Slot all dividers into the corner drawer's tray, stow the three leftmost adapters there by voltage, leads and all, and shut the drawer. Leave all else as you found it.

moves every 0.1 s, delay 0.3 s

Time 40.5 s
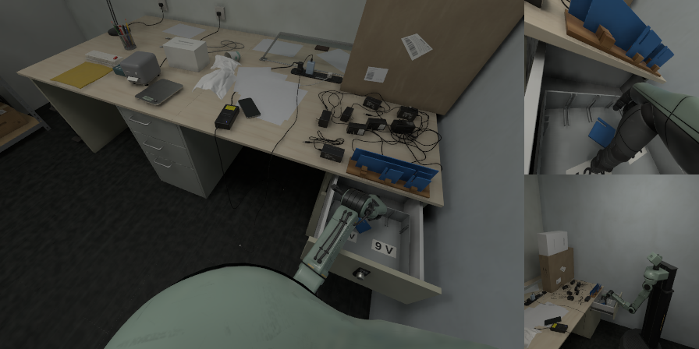C552 R597695351505600502591495542071t520493649i520615650m508552590r487548580e516659268 E482552

Rt500510496i500491490
Rt500510489
Rt501507495i500498500
Rt500509504i501491499m500500497r500500498
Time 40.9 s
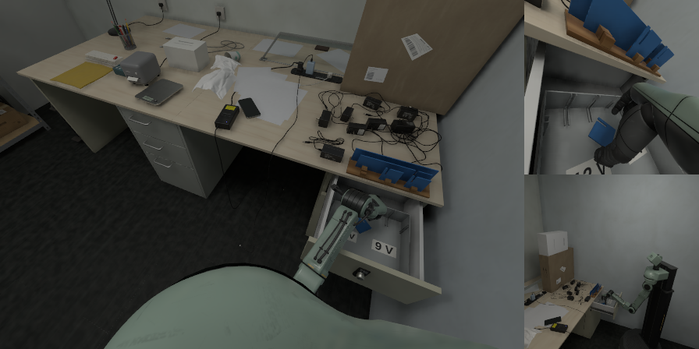C552 R597695351505600502591495542051t520507649i520600648m508552590r487548580e516659268 E482552

Rt500498502i500499497m500500499r500501500
Rt500501495i500501499m500500501r500500501
Rt500506494i500498501m500500499r500500499
Rt500515494i501489500m500500496r500500496
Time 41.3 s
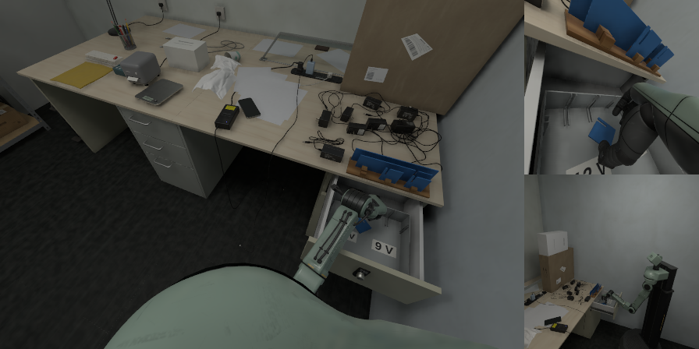C552 R597695351505600502591495542037t520517644i520594642m508553589r487548579e516659268 E482552

Rt501512497i502488498r500500496
Rt501506498i501494498m500500496r500500496
Rt500499499i500500499m500500496r500500497
Rt499487500i498513500m500500505r500500504
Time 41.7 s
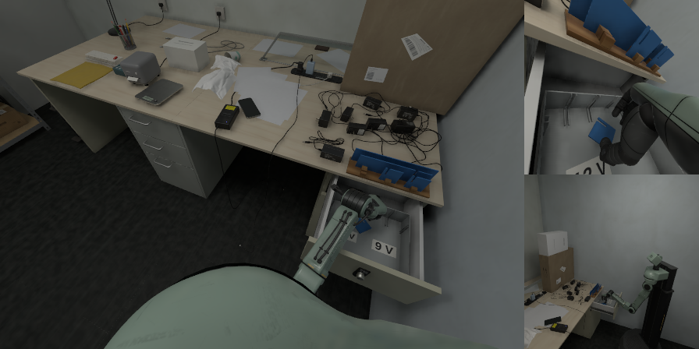C552 R597695351505600502591495542027t520524640i520588641m508553587r487549578e516659269 E482552

Rt499487499
Rt498490500r500500505
hold
R503505499500501500500
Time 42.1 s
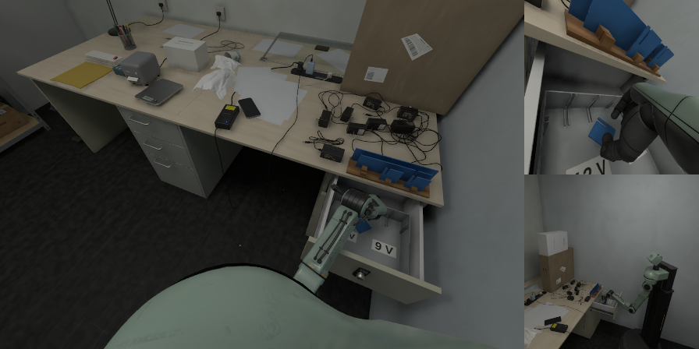C552 R597695351505600502591495542022t520528638i521585639m508552584r487549575e516659268 E482552

R506510498500502501500
R509516496499503502500t501500499
R512520496499503502500
R510520497500502501500
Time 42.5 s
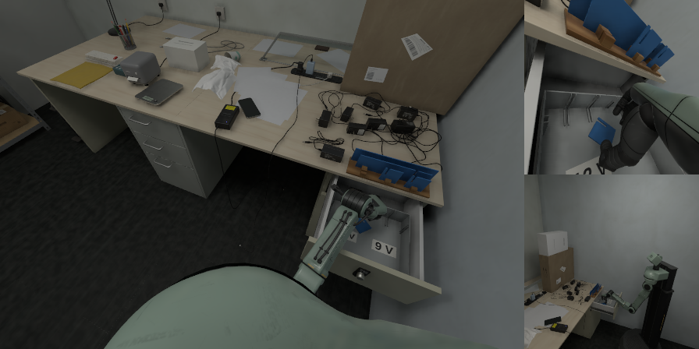C552 R598696351505600502591495541037t519517638i520595639m508552589r487549579e516659269 E482552

R506519498500502500500
R503516499
R501512500
R500508499
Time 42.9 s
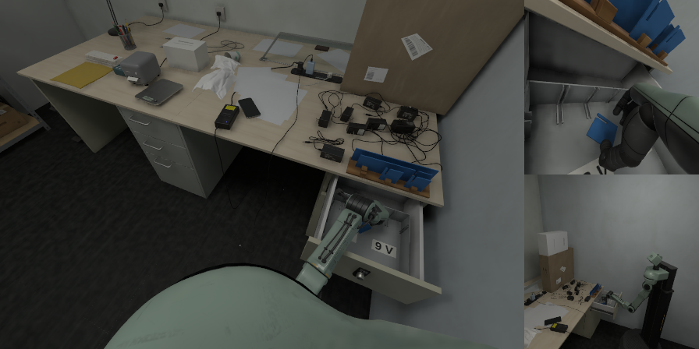C552 R602703350502600501592498538037t520518637i520595639m508552590r487549579e518659269 E482552

R499506500
hold
hold
Rt501500501
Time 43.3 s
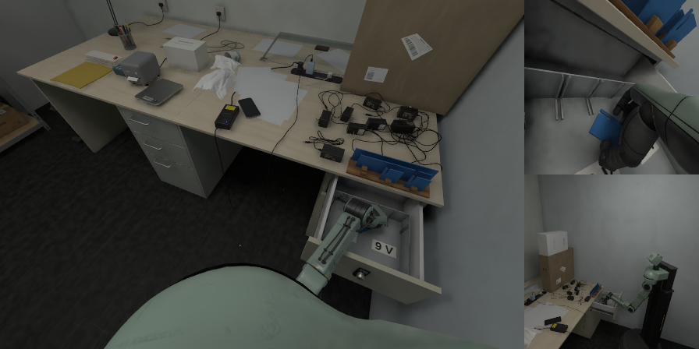C552 R603709349502600501593498537037t520517637i520595639m508552590r487549579e518659269 E482552

hold
R500502500t502502498i501499498
R500503500t501501500i500498500
R500504500t501506499i500495499m500500498r500500499
R500504500t501510498i501489498m500500496r500500496
Rt502513497i502488496
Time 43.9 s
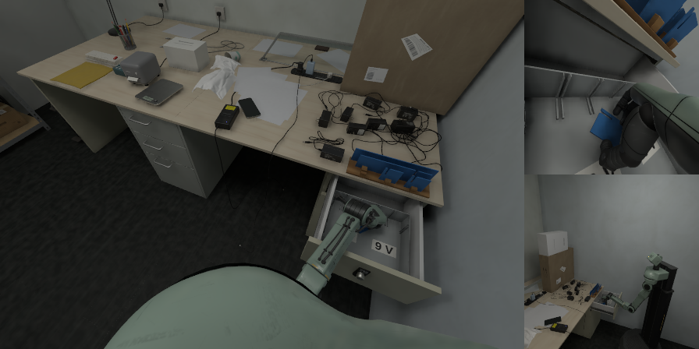C552 R603710350502600501593498537037t519518637i520595638m508552590r487549579e518659269 E482552

R501505500t501509498i501494498m500500496r500500496
Ri501494498m500500496r500500497
Rt501510498i501493498m500500496r500501497
Rt501511498i501492498m500500497
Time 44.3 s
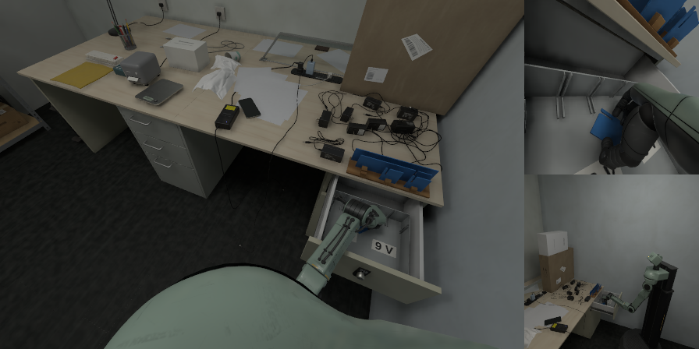C552 R603710350502600501593498537031t520521635i521589637m508553586r487549576e519659269 E482552

Rt501512497i501491497r500501498
hold
R500503499t501514497i501490496m500500499
R500500499
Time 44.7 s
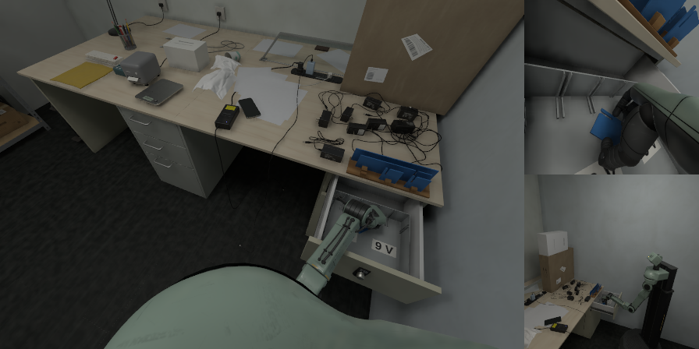C552 R603711350502600501593497537031t520520634i521589636m508553581r487550572e519659269 E482552

R500496500t502515497i502488496m500501498r500501499
R500491500
R500488500t501515496i502486495r500501498
R500486500
R500484500t500517496i502484495m500500499
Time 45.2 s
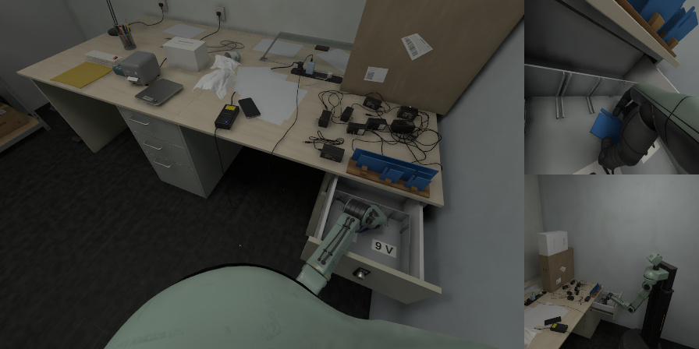C552 R603710349502600501593498537031t521521634i521590636m508553579r487550571e518659269 E482552

R500487500
R500491500t501518495i503483494m500500498r500500499
R500495500
hold
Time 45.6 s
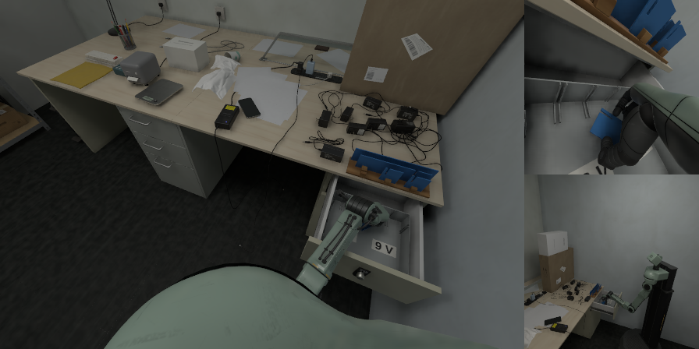C552 R603703349503600501593497537031t521521634i521590636m508554578r487551569e518659269 E482552

hold
Rt501519495i503482494m500500499r500501499
hold
hold
hold
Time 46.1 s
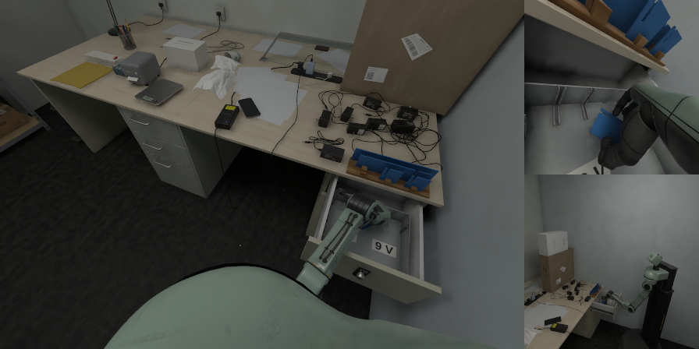C552 R603701349502600501593497537031t521522634i521590636m508554577r487551569e519658270 E482552

R500494499
R499488498
R499482497
R498479497500499500500
